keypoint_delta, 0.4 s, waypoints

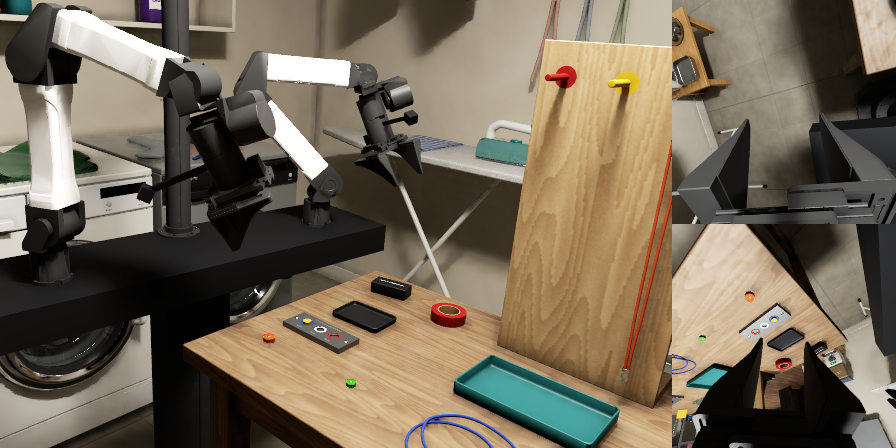R -144 325 930, 41 88 22, -7 -21 98, 45. L 180 301 1350, 40 91 -9, -76 28 -59, 75. Camera 493, 2 30 95, 100 -6 0

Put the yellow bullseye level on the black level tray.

R582623526564453507552476472
